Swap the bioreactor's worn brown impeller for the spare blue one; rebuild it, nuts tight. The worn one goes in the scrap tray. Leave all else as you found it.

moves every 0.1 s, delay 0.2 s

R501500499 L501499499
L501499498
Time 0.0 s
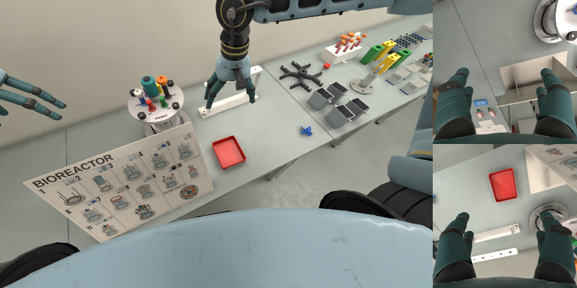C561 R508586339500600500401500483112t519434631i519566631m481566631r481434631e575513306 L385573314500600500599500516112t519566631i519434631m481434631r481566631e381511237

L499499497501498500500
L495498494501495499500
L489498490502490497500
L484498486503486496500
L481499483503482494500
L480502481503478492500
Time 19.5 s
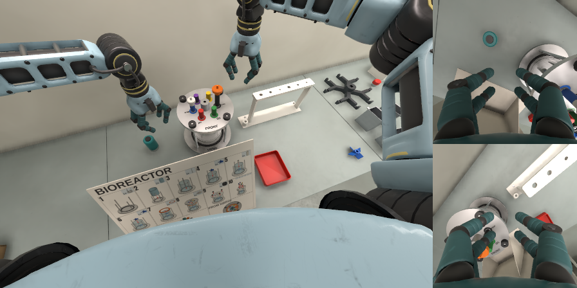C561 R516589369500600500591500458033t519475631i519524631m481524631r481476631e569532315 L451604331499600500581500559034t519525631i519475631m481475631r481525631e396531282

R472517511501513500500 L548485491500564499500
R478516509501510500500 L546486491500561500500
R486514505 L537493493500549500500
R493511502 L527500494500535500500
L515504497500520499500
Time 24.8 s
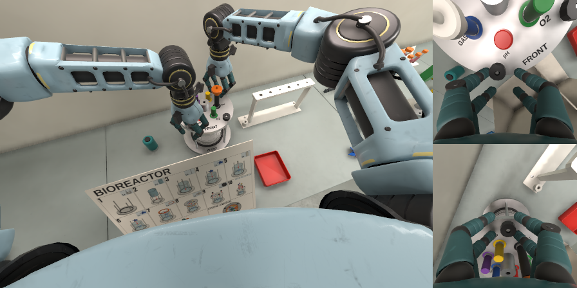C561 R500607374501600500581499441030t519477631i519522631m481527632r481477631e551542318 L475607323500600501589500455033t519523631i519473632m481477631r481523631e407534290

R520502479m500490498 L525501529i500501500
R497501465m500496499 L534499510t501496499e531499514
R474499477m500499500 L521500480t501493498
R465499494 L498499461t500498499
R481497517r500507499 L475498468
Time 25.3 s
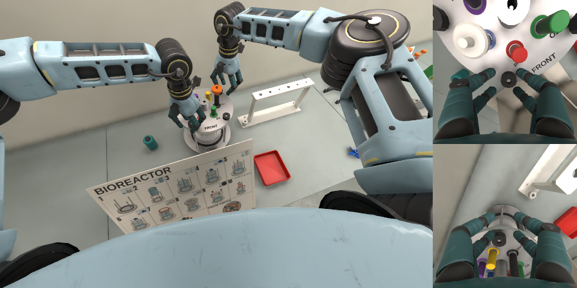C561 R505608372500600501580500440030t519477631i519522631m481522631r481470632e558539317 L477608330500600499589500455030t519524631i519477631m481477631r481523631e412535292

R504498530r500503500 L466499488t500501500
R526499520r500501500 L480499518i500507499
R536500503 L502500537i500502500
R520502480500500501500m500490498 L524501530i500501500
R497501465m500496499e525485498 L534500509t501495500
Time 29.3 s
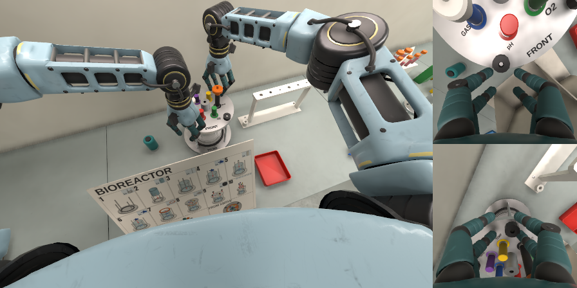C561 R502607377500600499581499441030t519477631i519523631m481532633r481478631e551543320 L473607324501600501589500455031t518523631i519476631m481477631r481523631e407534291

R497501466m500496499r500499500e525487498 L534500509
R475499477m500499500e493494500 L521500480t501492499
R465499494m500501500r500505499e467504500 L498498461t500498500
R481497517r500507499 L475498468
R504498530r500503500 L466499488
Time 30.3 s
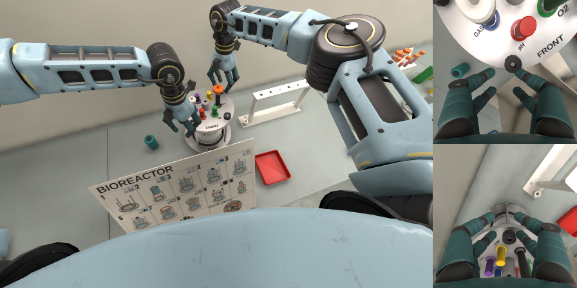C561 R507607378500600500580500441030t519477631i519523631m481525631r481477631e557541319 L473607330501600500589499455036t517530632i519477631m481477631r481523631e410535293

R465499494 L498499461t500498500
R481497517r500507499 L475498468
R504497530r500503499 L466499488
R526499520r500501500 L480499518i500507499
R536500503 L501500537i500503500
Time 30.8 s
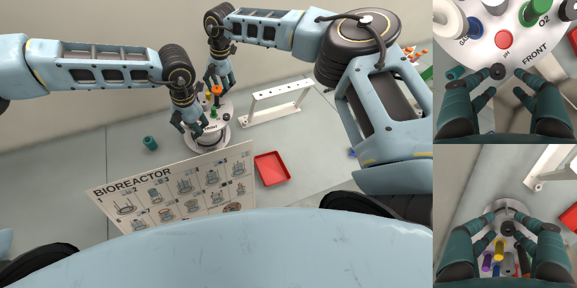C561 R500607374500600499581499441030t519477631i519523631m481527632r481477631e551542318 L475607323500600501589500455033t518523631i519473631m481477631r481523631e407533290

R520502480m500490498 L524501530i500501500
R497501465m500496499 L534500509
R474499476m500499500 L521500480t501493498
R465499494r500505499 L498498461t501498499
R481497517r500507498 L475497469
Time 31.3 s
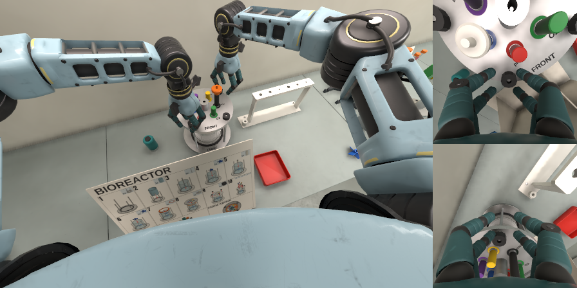C561 R505607372499600500580501440030t519477631i519523631m481522631r481471632e558539317 L477607330500600499589500455030t518524631i519477631m481477631r481523631e412534292

R503498531r500503499 L466499488t500501500
R520499524r500501500 L480499518i500507499
R525501514m500492498 L500501537i500502500e516504509
R519502504m500489498 L516501533
R512501499 L521500519
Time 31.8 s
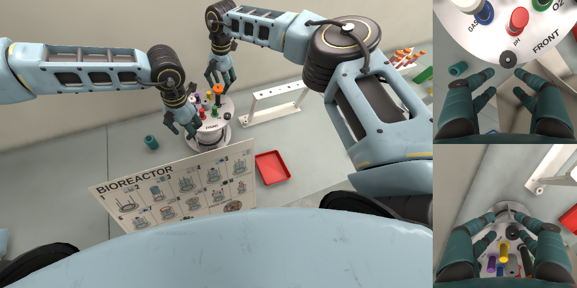C561 R503606379500600500580500441030t519477631i519523631m481530632r481477631e551543320 L472606327501600500589500455031t518524631i519477631m481477631r481523631e408534292

Rm500498500 L516500505t501492499
Rm500501500 Lt500497500
Lt500499500
hold
L501500498t500501500
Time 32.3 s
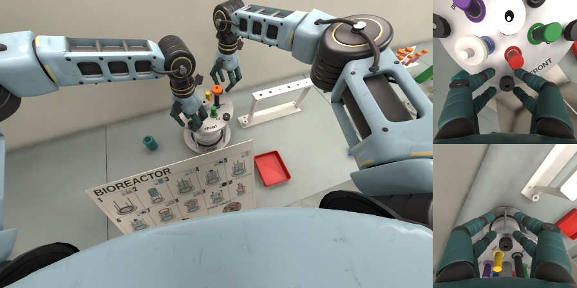C561 R507607378500600500581500441030t519477631i519523631m481522631r481477631e554542318 L477607332500600500589500455029t519522631i519477631m481477631r481523631e413534293

hold
hold
hold
R504499495
R507499490
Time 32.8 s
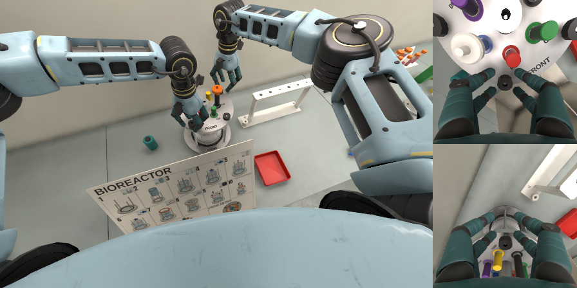C561 R507607378500600500581500441030t519477631i519523631m481523631r481477631e554542318 L477607332500600500589500455030t518523631i519477631m481477631r481523631e413534293

R499499475e518490498 L505499497
R487499464e513489499 L508499492
R473499475e491493499 L503499475
R468499495e467506501 L491499462
R483498520r500506499e459512500 L475499470
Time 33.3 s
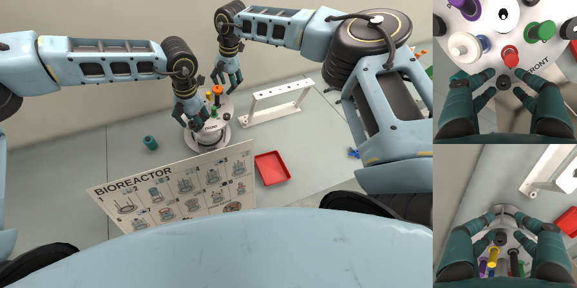C561 R505607372500600500580500441030t519477631i519523631m481523631r481471632e559539317 L479607330500600500589500455030t518523631i519477631m481477631r481523631e413534292

R505499532r500502499e467516500 L467500490i500506499
R526499520 L480499518i500507498
R536500502m500492499 L502500536i500503499
R520501479m500490499 L524501529i500501500
R497500465m500496499 L534500509t501495499
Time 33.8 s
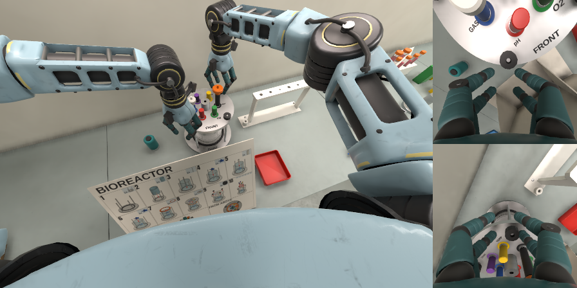C561 R504606379500600500581500441030t519477631i519523631m481528632r481477631e554541320 L472606327501600500589500455031t518524631i519477631m481477631r481523631e408533291

R474500476m500499500 L521500480t501492499
R465499494 L499498461t500498500
R481498517r500507499 L476497469
R504498530r500503500 L466499488
R526499520r500501500 L479499518i500507498
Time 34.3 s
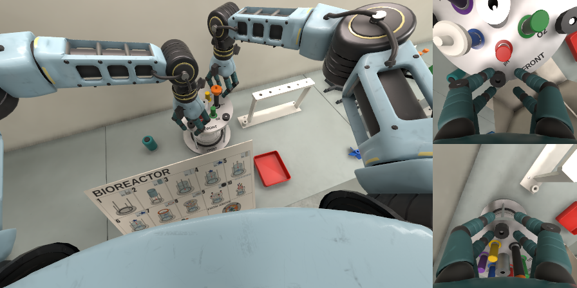C561 R500606371500600500580500441030t519477631i519523631m481523631r481476631e552540317 L477606325500600500589500455036t519522631i519470633m481477631r481523631e409533290

R536500503m500492498 L501501537i500502499
R520502480m500490498 L524501529e529503515
R497500465m500496499 L534500509
R475500476m500499500 L521500480t501493499
R465499494 L499498461
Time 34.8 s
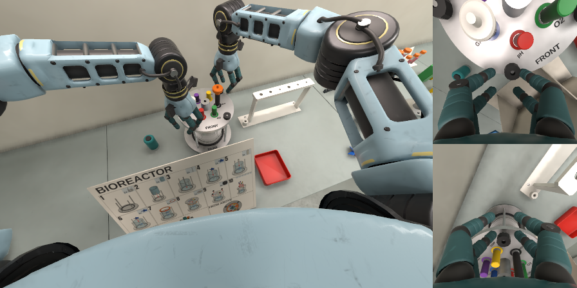C561 R507606375500600500580500441030t519477631i519523631m481523631r481475631e559539318 L475606331500600499589500455033t518526632i519477631m481477631r481523631e412534293

R481497517r500507499 L476498469t500499500
R504498531m500501500r500503500 L466499489
R526499520r500501500 L479499518t500501500i500508499
R536500503m500492499 L501500537i500503500
R520502479m500491499 L524501529i500501500
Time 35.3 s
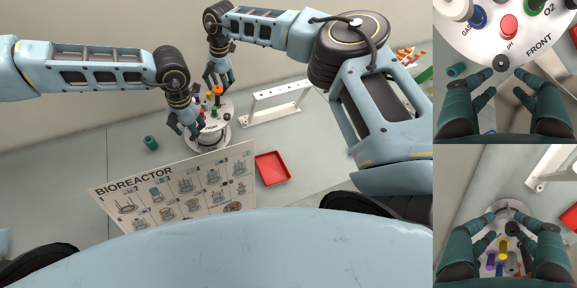C561 R502606377500600500581499441030t519477631i519523631m481531632r481477631e551542320 L473606324501600501589500455031t518522631i519475631m481477631r481523631e407533290

R497500465m500496500 L534500509t501495499
R474499476m500499500 L521500480t501492499
R466499495 L499498461t500498500e488491492
R481498518m500501500r500507499 L476498469
R504498531r500502500 L466499489
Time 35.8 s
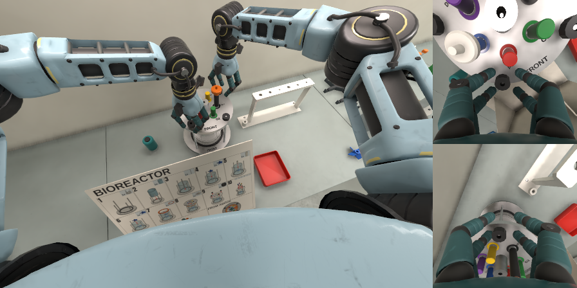C561 R503607370500600500580500441030t519477631i519523631m481522631r481474632e556539317 L478606328500600500589500455031t519522631i519475631m481477631r481523631e411533291

R526499520 L479499519i500507499
R535501502m500493499 L501501537i500502500
R519502478m500491498 L523501529
R499500465m500497499 L533500508
R487499479 L520500479t501493499
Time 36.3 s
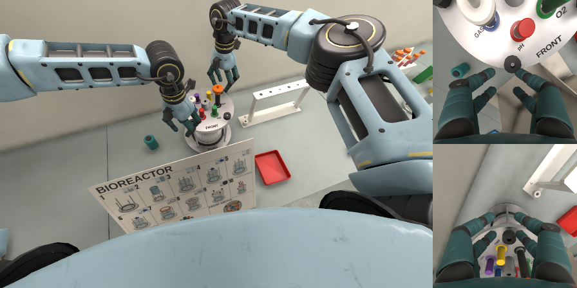C561 R507606378500600500581500441030t519477631i519523631m481525632r481477631e558541319 L473606330501600500589499455037t518530632i519477631m481477631r481523631e410534292

R486499497 L501498461t500498499
R492498508r500509498 L488498474
L487499497t500501500
Rr500502499 L492500511i500507498
Li500503499
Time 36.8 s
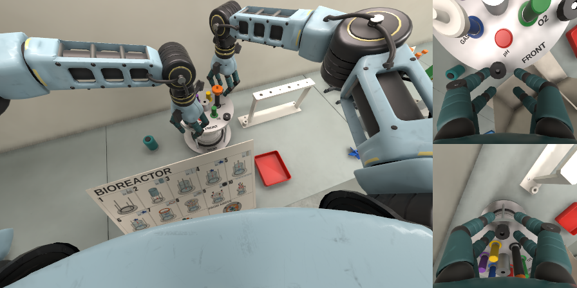C561 R504606373500600500581500441030t519477631i519523631m481523631r481477631e557540319 L477606324500600501590500455033t518522631i519473632m481477631r481523631e410533291

hold
hold
Rr500499500
L500499499
hold
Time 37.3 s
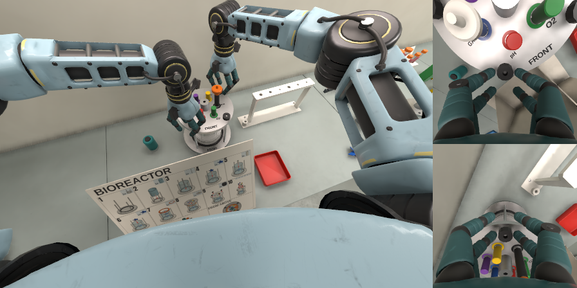C561 R503606374500600500581500441030t519477631i519523631m481523631r481478631e556541318 L475606327500600500589500455030t519523631i519477631m481477631r481523631e409534291

hold
Lt500495500i500504500m500505500r500495500
hold
Lt500495500i500504500m500505500r500495500
Li500504500m500505500r500495500
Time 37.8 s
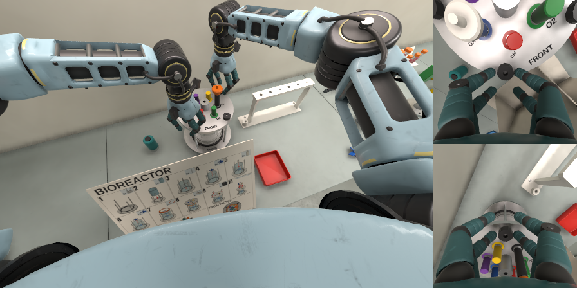C561 R503606374500600500581500441030t519477631i519523631m481523631r481477631e556541318 L475606327500600500589500455026t519521631i519479631m481479631r481521631e409534291

Lt500498499i500502499m500502499r500498499
Lt500494498i500508497m500508497r500492497
Lt500490496i500514495m500513495r500487495
Lt500489496i500516494m500514494r500486494
Rm500491500r500508500 Lt500489496i500516494m500510496
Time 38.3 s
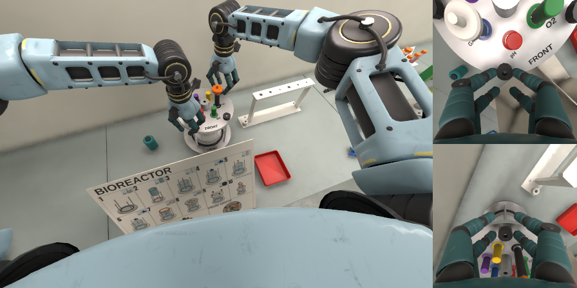C561 R503606374500600500581500441030t519477631i519523631m481523631r481477631e556541318 L475606327500600500589500455021t519518631i519481631m481486630r481513630e409534291

Rm500477493r500521494 Lr500494498
R500499499m500476490r500524490 Li500516494r500495498
Rm500476489r500524489
Rm500476489
hold
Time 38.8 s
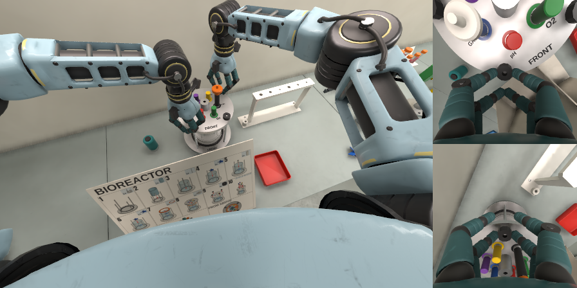C561 R503606374500600500581500441030t519477631i519523631m481518631r481482630e556541318 L475606327500600500589500455020t519517630i519481630m481493627r481506627e409534291

hold
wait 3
R500497499 L499497499e502496500
R500495499 L499495499
hold
R500496498 L500496498
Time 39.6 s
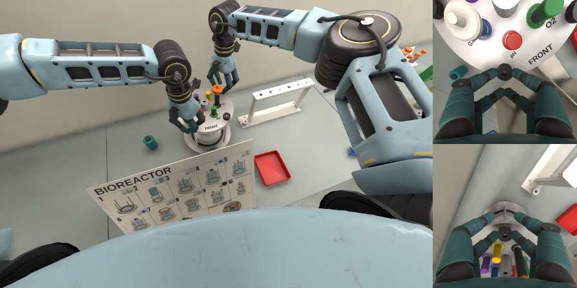C561 R503606374500600500581500441030t519477631i519523631m481518631r481482630e555540318 L475606327500600500589500455019t519517630i519482630m481493627r481506627e410533291

hold
hold
hold
R500493499 L500494499
R501486498 L500488499
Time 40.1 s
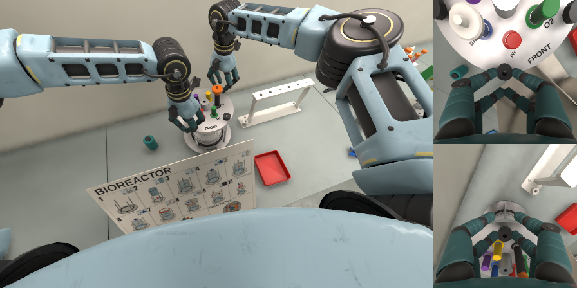C561 R504605374500600500581500441030t519477631i519523631m481518631r481482630e556540318 L475605327500600500589500455019t519517630i519482630m481493627r481506627e410532291

R504479496500502500500 L499482499
R511477491500505500500e513484497 L496480497500498500500
R527482480500512500500 L485489492500489500500
R543490469500520500500 L471502485500479500500
R553502458500526500500 L459517480500469500500
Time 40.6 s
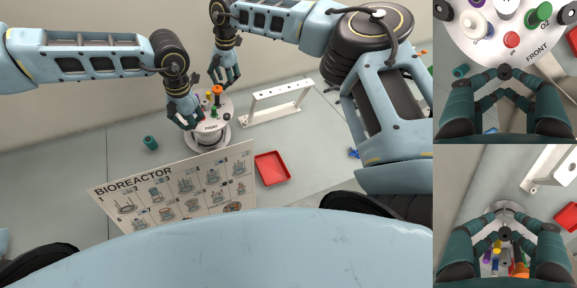C561 R505599373500600500579500438030t519477631i519523631m481518631r481482630e560536317 L474600327500600500590500456019t519517630i519482630m481493627r481506627e408530289

R555514451499529500500 L454528477500464500500
R550529449499530500500 L457540479500466500500
R542542450499530500500 L463550482499473501500
R533554453499529500500 L474558487499483501500e488523496
R526562457499527500500 L484563492500491501500e498525504
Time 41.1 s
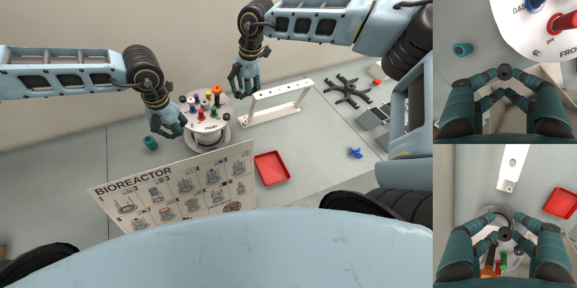C561 R524603358500600501553501415030t519477631i519523631m481518631r481482630e586534310 L459609320501600501600499495019t519517630i519482630m481493627r481506627e395534282

R519568464499521500500 L492566495500496500500e506527510
R514572472499514500500 L496567497
R509574481 L498565498
R505574488 L499561498
R502564493500501500500e489534508 L500549498e509522507
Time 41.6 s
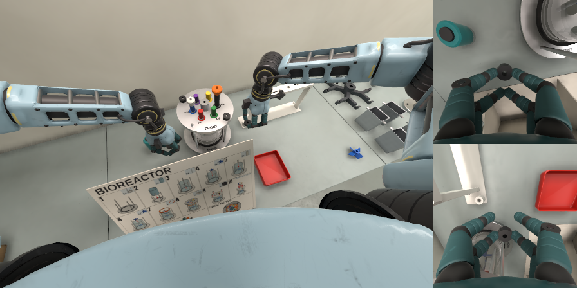C561 R533628344500600500526500403030t519477631i519523631m481518631r481482630e592543308 L454634318500600499600500507019t519517630i519482630m481493627r481506627e395544284

R501551496 L500537499e510521507
R500535498 L501525499
R500524499 L501517499
R500513499 L500510499
hold
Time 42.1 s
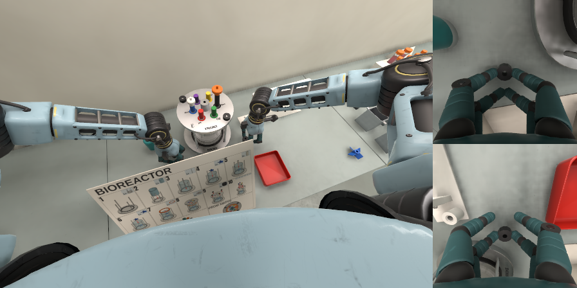C561 R534650342500600500524500403030t519477631i519523631m481518631r481482630e589553310 L454651318500600499600500507019t519517630i519482630m481493627r481506627e399552287

R500502499
L500500499
hold
hold
R500499499500501500500m500482493r500518493 Lt500492498i500513496m500504499r500497499
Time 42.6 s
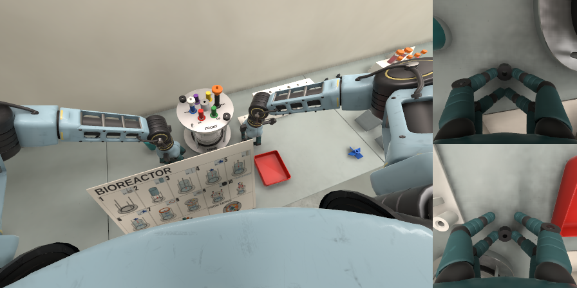C561 R534653342500600500524500403030t519477631i519523631m481518631r481482630e588554310 L454653318500600500600500507019t519517630i519482630m481493627r481506627e399553287

Rm500494498r500506498 Lt500497500i500504499m500501500r500499500
Rt500499500i500501500m500501500r500499500 Lt500501500i500499500m500499500r500501500
R500499499500500500500t500496500i500504500m500503500r500497500 Lt500503500i500497500m500497500r500503500
Rt500494500i500506500m500505500r500495500 Lt500505500i500495500m500495500r500505500
R500498499t500496500i500504500m500509500r500492500 L500499499t500508500i500493500m500488502r500513502
R500490499 L500495499t500504500i500496500m500487503r500514503
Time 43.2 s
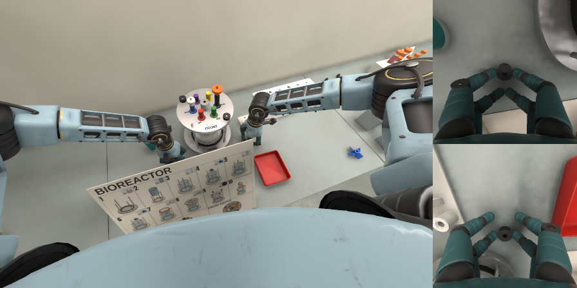C561 R534653342500600500523500403036t519474631i519525631m481521631r481479631e588554310 L454653318500600500600500507026t519521631i519478631m481491628r481509628e399553287

R500480499i500501500m500505500 L500489499t500502500i500499500m500488503r500512503
R499465499 L500480499r500508502
R499451499 L500471498m500495501
R499437499 L500461499
R500426498e514470489 L500453499
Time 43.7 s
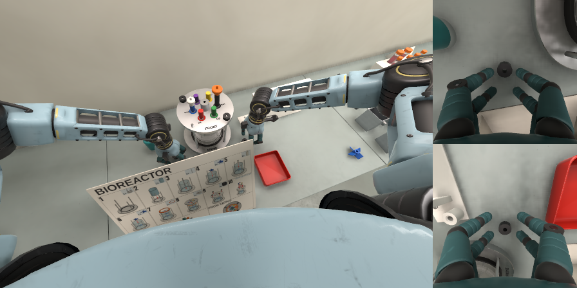C561 R534644342500600500523500403040t519472631i519528631m481528631r481472631e591550308 L454648318500600500600500507034t519525631i519475631m481477631r481523631e398550286

R498420498e513467488 L499447501r500501500
R495419497499498500500 L499444503
R490429497499487500500 L499444507500497500500
R486442496499475499500 L499445512500492500500
R484458496500460499500 L498447518500485500500e503476497
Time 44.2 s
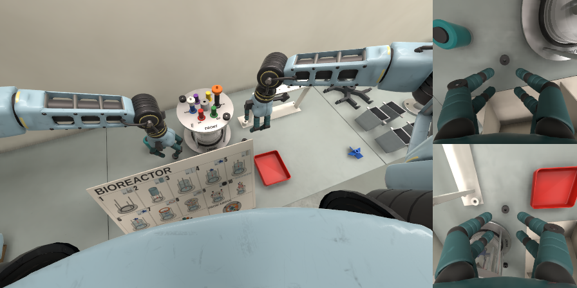C561 R533615342500600500526501403040t519472631i519528631m481528631r481472631e596538304 L453628319500600500600500507033t519525631i519475631m481475631r481525631e394541283

R483470496500448500500 L497449524499478500500
R483479496500441500500 L497451529499473500500
R483484495500438500500e488495507 L499454533500471500500
R482487495500437500500e486495508 L501458537500469500500
R481489495500437500500 L503462541500468500500
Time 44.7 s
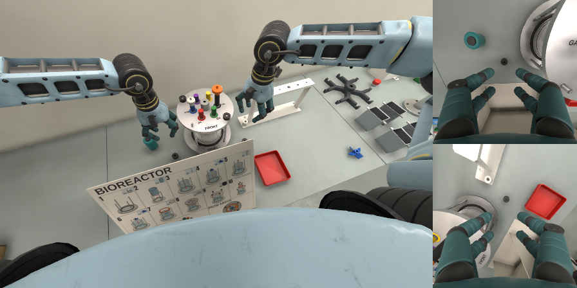C561 R526602340500600500580500440040t519472631i519528631m481528631r481472631e594535305 L453608329500600500594500534033t519525631i519475631m481475631r481525631e395532282

R479490495500437500500 L506469545500466500500
R479492494500437500500 L510476548500465500500
R478492494499437500500 L515485550501465501500
R478492494499437500500e484500509 L518492550501465501500
R478492495500437500500e484498508 L519496548501467501500
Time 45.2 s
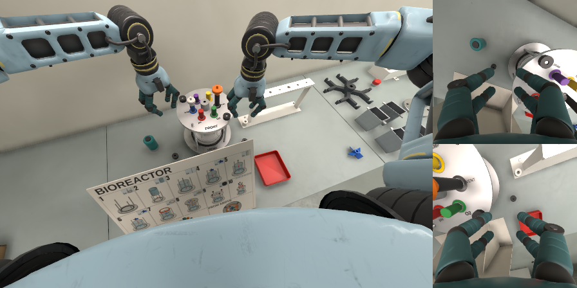C561 R519599339501600500598499520040t519472631i519528631m481528631r481472631e588534308 L455597346500600499569501572033t519525631i519475631m481475631r481525631e407530289

R480493495500440501500e485498507 L518500543501470500500
R484498495500452501500 L513504531502479500500
R489504496500466500500 L507509517502488500500
R493505497500481500500 L502508507
L500506502501498500500
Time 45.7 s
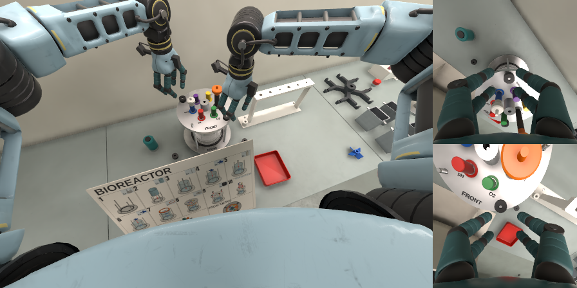C561 R511597337500600500560500580040t519472631i519528631m481528631r481472631e583533311 L461597362500600499539501592033t519525631i519475631m481475631r481525631e423534296

hold
hold
hold
R500500499
hold
hold
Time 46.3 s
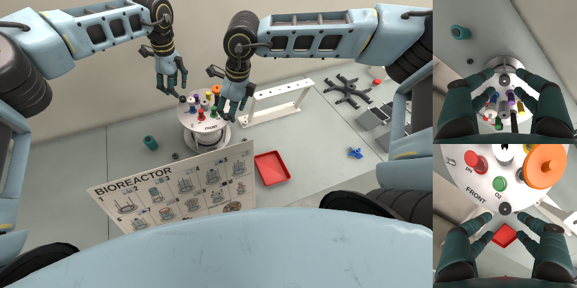C561 R511598337500600500553500585040t519472631i519528631m481528631r481472631e582534311 L462598363500600500538500593033t519525631i519475631m481475631r481525631e423535296

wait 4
R499507498 L500506498
R499513498 L500512498
R499519498 L500519498
R500521499 L499521499
R500519499 L499519499
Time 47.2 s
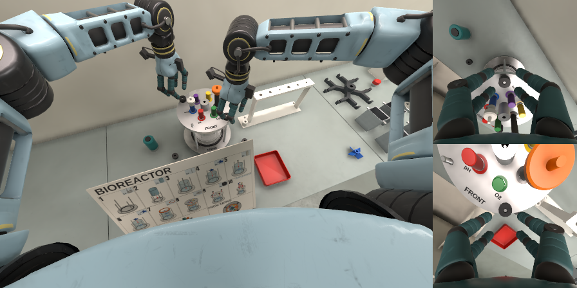C561 R510602337500600500553500585040t519472631i519528631m481528631r481472631e582535312 L462601363500600500538500593033t519525631i519475631m481475631r481525631e423536297

R500516498 L499515499
L500510498
hold
hold
hold
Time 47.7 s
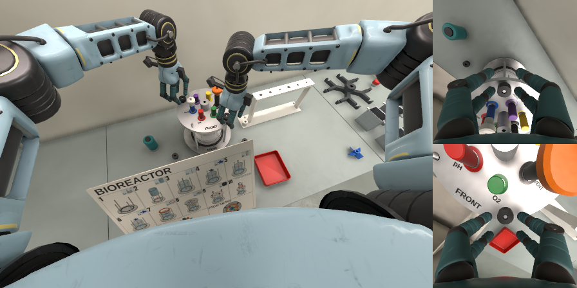C561 R510607337500600500553500585040t519472631i519528631m481528631r481472631e582538312 L462607363500600500538500593033t519525631i519475631m481475631r481525631e424539297

R500500499
hold
Rt500505500i500495500m500495500r500504501 Lm500501500r500499500
Lt500493499i500510498m500510498r500490498
Rr500504500 L498499499t500499500i500501500m500501500r500499500
Rt500510497i500486496m500486496r500514496 L490499502t500490497i500514496m500514496r500486496
R498500500t500501500i500499500m500499500r500502500 L483499506t500502501i500497501m500497501r500503501
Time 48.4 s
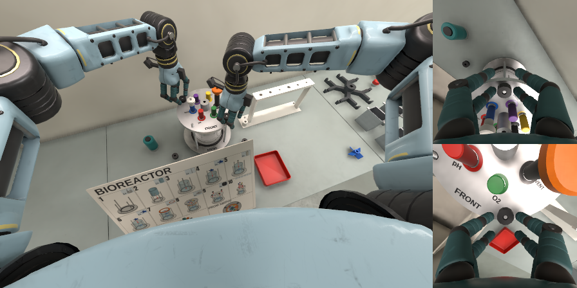C561 R510608337500600500553500585031t519476631i519524631m481524631r481475631e582538312 L462607363500600500538500593025t519521631i519480630m481479630r481520630e423539297

R491500504 L485500510t500502501
R484499509t500496501i500503501 L495499511m500494502r500506502
R487499512i500502501 L518499504m500497501
R498499512t500499500 L534499494m500499500
R520499501 L529499478
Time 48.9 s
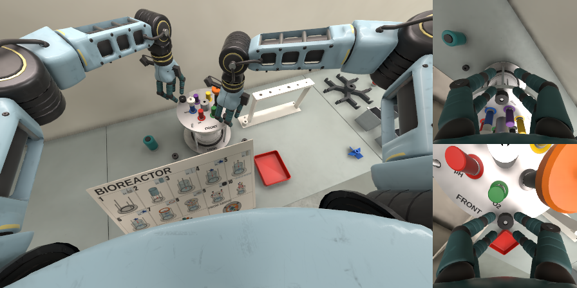C561 R507608339500600500553500585030t519477631i519523631m481522631r481478631e578538314 L459607366500600500538500593029t519523631i519478631m481477632r481523631e426541298

R535499488 L512499467m500505499
R527499473 L484499476500500500500m500508498
R505500467 L465499495m500503499
R478500482t500505499e483497507 L471500518
R462500504t500502500e465497514 L487501531r500494498
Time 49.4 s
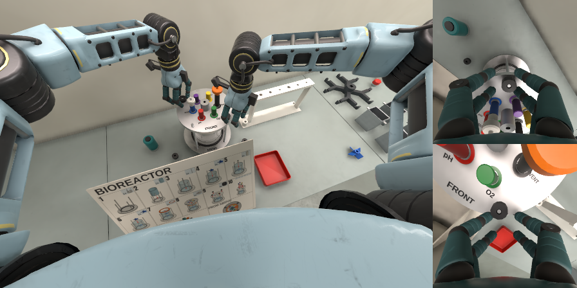C561 R514607335500600500553500585032t519476631i519524631m481523631r481478631e585538311 L461607360500600500538500592029t519523631i519477631m481477631r481528632e419538296

R473499524 L515501520r500493498
R495499531i500493499 L535500501r500497499
R522499516t500499500i500492498 L528498478r500499500e500490499
R538499494501500501500i500497499 L513498465e477482493
R528499474 L485498475m500508499
